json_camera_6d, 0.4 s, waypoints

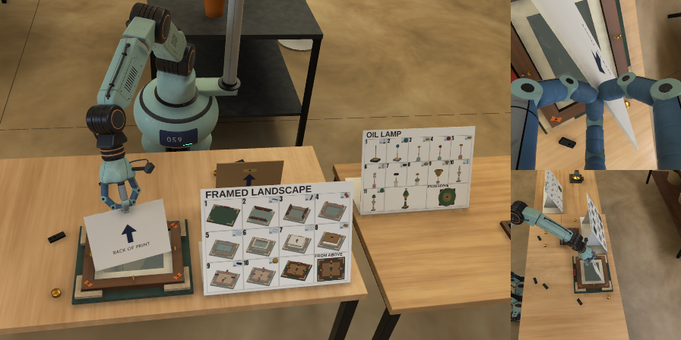R -350 109 1390, 11 95 31, -59 31 -75, 0, tips 0 -7 131, 9 6 133, -5 2 131. Base. Camera 1221, 8 -74 -67
{"arm": {"position": [-0.350, 0.109, 1.390], "rotation": [0.802, 0.100, -0.589, -0.587, 0.310, -0.747], "gripper": 0.000, "thumb": [0.000, -0.007, 0.131], "index": [0.009, 0.006, 0.133], "middle": [-0.005, 0.002, 0.131]}, "base": [0.000, 0.000, 0.000]}

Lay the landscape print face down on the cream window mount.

{"arm": {"position": [-0.354, 0.116, 1.393], "rotation": [0.805, 0.095, -0.586, -0.585, 0.300, -0.754], "gripper": 0.016, "thumb": [0.000, 0.010, 0.116], "index": [-0.017, -0.010, 0.105], "middle": [0.016, -0.010, 0.106]}, "base": [0.000, 0.000, 0.000]}
